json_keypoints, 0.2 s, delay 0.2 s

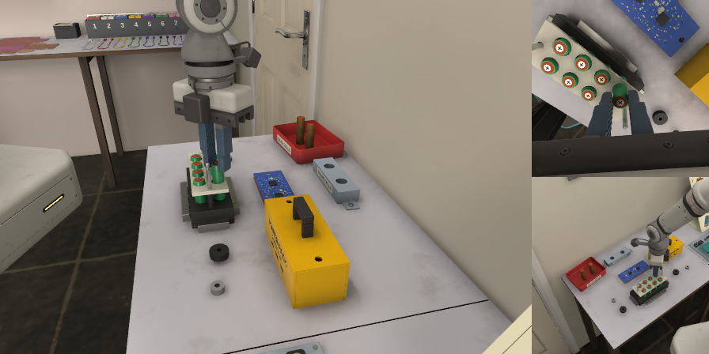R 420 190 917, -1 -1 -100, 94 -35 0, 18. Base. Camera 605 -312 1182, -18 86 -49, 98 20 -1
{"arm": {"points": [420.5, 191.3, 1037.3, 402.2, 197.0, 917.4, 437.4, 183.9, 917.3]}, "base": [0.0, 0.0, 0.000]}

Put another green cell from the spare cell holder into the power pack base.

{"arm": {"points": [419.4, 190.9, 1015.6, 409.3, 193.6, 895.7, 428.1, 186.6, 895.6]}, "base": [-0.2, 0.0, 0.000]}
